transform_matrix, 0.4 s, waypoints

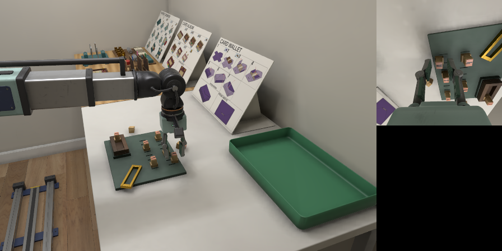R -7 -671 849, 0 0 -100, 9 100 0, 36. Base. Camera -765 -445 1367, 83 -30 -47, -35 -94 -2
matrix: -0.996 0.092 0.000 -0.007 0.092 0.996 0.002 -0.671 0.000 0.002 -1.000 0.849; gripper: 0.036
base: 0.000 0.000 0.000

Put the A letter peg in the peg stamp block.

matrix: -0.996 0.088 0.000 -0.007 0.088 0.996 0.000 -0.671 0.000 0.000 -1.000 0.842; gripper: 0.007
